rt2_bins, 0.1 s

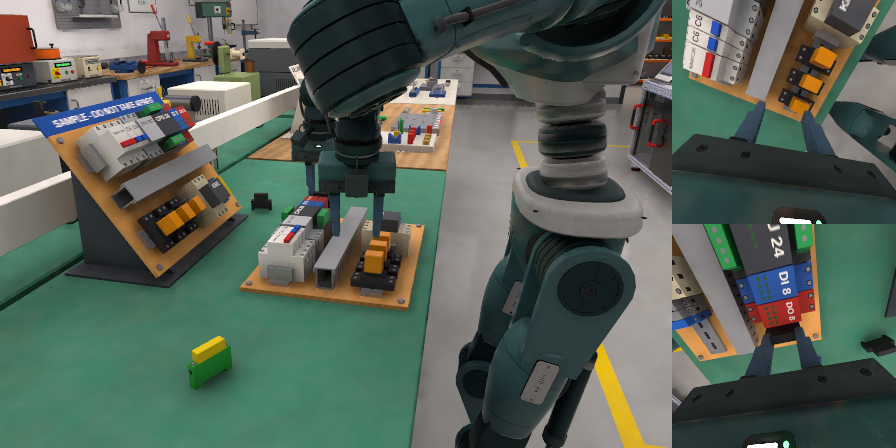R 425 -120 84, -1 -1 -100, 100 0 -1, 31. L 304 136 119, 3 -17 -99, -98 -17 0, 51. Base. Camera 171 865 420, 21 -91 -37, -98 -22 0

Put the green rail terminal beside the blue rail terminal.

0 128 129 124 128 128 127 204 139 146 128 131 129 145 137 128 128 128
